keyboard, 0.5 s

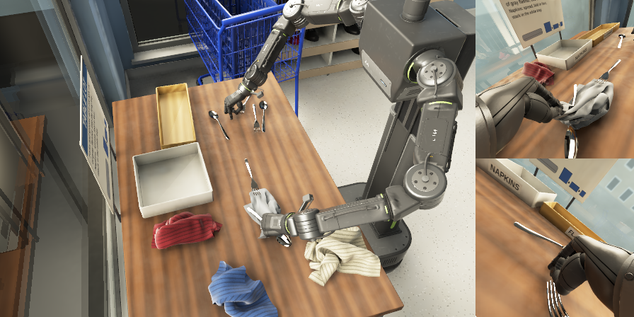R -60 1097 1242, -10 98 -18, -94 -15 -30, 0, tips 17 37 68, 14 42 105, 5 36 62, -9 34 55, -19 32 51. L 74 1014 658, 6 90 42, 98 2 -18, 0, tips 13 -37 103, 18 -42 105, 4 -39 106, -11 -38 102, -23 -39 91. Base. Camera 1906, -2 74 68, 100 3 0

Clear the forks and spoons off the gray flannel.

R> a8 w33 thumb 1 0 0 index 0 1 1
